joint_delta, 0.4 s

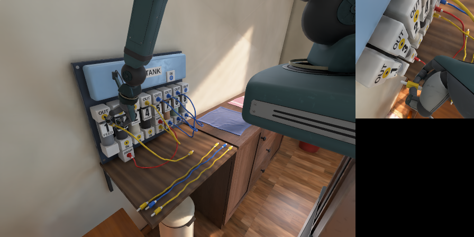R joints -26 53 104 0 131, 584 279 247, 41 71 -57, 6 -65 -76, 1, tips 18 35 106, 18 58 108, 7 45 63. Torso joints 920. Camera 13 476 550, 64 -62 -45, -70 -71 -2

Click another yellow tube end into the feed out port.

R504495468558540499t504528479i507473478m500500501
